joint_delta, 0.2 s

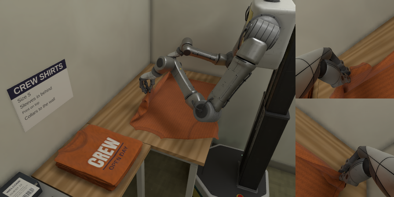R joints 7 16 -13 105 5 -73 22, 590 -295 80, 0 0 -100, 100 -6 0, 0, tips 17 41 135, 26 55 136, 6 52 135, -11 51 132. L joints 18 20 -33 111 4 -83 39, 598 157 142, 1 -1 -100, -100 5 -1, 0, tips 17 -40 135, 26 -53 135, 7 -53 136, -11 -52 132. Torso joints 856. Base. Camera 172 1205 854, 31 -76 -56, -93 -37 0

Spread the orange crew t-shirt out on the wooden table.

R493500499505499500500501t506544475i492474487m499487492r500500500 L485501496514493498501500t507454474i492525486m498515491r500500500
